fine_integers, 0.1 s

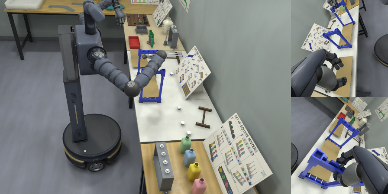R 450 -206 280, -2 4 -100, 20 98 3, 15, tips 15 30 124, 24 60 126, 6 60 125, -10 42 56, -22 42 51. L 329 469 339, 0 0 -100, -42 91 -1, 28, tips 15 -26 124, 23 -68 125, 7 -68 126, -10 -40 66, -21 -39 60. Base. Camera -43 -1562 1222, 25 73 -63, 96 -26 8
45021,-20567,27963,-3177,-30969,-512,1481,1493,3007,12424,2415,5955,12606,591,6022,12516,-1004,4231,5615,-2195,4198,5090,32925,46947,33861,-6738,30651,-87,2751,1541,-2565,12439,2349,-6819,12502,657,-6813,12551,-974,-4033,6575,-2130,-3884,5969,0,0,0

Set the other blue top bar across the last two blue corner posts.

45019,-20566,26754,-3307,-30883,-438,9,1593,4807,11923,2215,4855,12206,596,5225,12225,-1004,4331,5515,-2159,4200,5077,32945,46950,33848,-6740,30654,-87,2742,1576,-2559,12438,2337,-6800,12500,727,-6845,12545,-977,-4036,6564,-2070,-3896,5906,-2,0,-3
